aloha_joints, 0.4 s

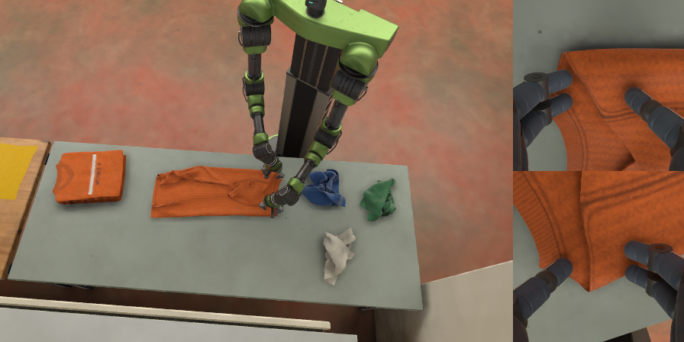R joints -40 -8 93 36 -66 114, 321 60 824, 0 -1 -100, 12 -99 1, 45, tips 0 -32 146, 12 30 146, -12 31 146. L joints 0 0 85 38 -69 109, 488 157 825, 0 0 -100, 46 -89 0, 45, tips 0 32 145, 12 -31 147, -12 -30 147. Torso joints 748. Base. Camera 1021 386 2599, -35 -21 -91, -55 83 2
[-0.003, -0.004, 1.492, 0.657, -1.201, 1.899, 0.36, 0.000, 0.032, 0.145, 0.012, -0.031, 0.147, -0.012, -0.030, 0.147, -0.706, -0.134, 1.627, 0.622, -1.143, 1.994, 0.36, 0.000, -0.032, 0.146, 0.012, 0.030, 0.146, -0.012, 0.031, 0.146, 0.748, 0.000, 0.000, 0.000]

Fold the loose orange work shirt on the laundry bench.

[-0.002, -0.003, 1.481, 0.660, -1.193, 1.892, 0.35, 0.000, 0.032, 0.145, 0.012, -0.031, 0.147, -0.012, -0.030, 0.147, -0.705, -0.131, 1.613, 0.629, -1.142, 1.978, 0.36, 0.000, -0.031, 0.146, 0.012, 0.030, 0.146, -0.012, 0.031, 0.146, 0.748, 0.000, 0.000, 0.000]
